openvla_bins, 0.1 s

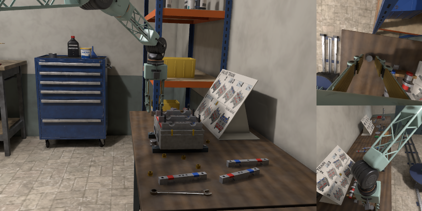R -23 13 1593, -3 97 23, 99 0 14, 48. Base. Camera 427, 3 -97 -23

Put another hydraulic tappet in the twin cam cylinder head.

128 128 128 128 128 128 69 128 128 128
